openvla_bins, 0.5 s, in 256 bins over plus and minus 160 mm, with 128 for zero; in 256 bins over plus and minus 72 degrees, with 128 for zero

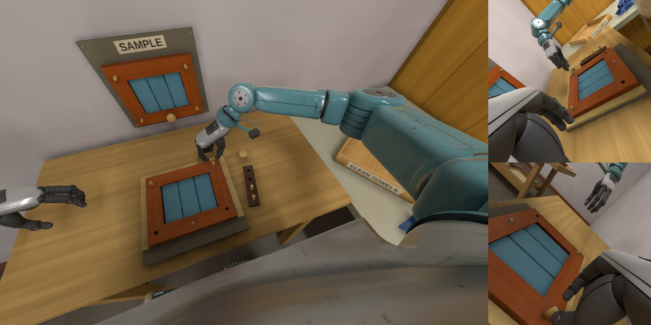R -104 -17 568, -6 58 81, -94 24 -24, 8, tips 15 30 124, 15 64 125, 6 43 71. L -433 122 419, 11 49 86, -76 61 -25, 66, tips 15 -6 125, 21 -87 125, 4 -87 125. Base. Camera 1402, 0 -57 -82

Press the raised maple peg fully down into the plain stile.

128 129 129 128 128 128 1 128 134 128 129 122 128 128 129 130 128 128 128 128 128 128 173 128 128 128 128 128 128 128 128 128 128 128 128
